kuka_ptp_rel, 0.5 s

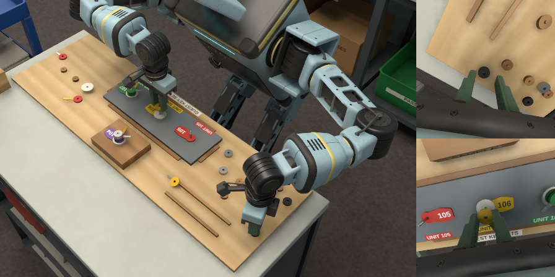R joints 137 15 -89 108 -75 90 91, 406 0 73, 0 0 -100, 4 -100 0, 25. L joints 140 70 -101 94 -83 96 -43, 505 456 54, 0 -1 -100, -92 -39 1, 34. Torso joints 335. Base. Camera 1026 804 1097, -46 -45 -76, -70 72 0

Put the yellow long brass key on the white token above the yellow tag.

R: PTP_REL {A1 0.00, A2 -0.03, A3 0.00, A4 -0.07, A5 0.00, A6 0.03, A7 -0.04}
R: GRIP(15.1)
L: PTP_REL {A1 -0.27, A2 0.24, A3 -0.03, A4 -0.41, A5 -0.20, A6 -0.21, A7 -0.66}
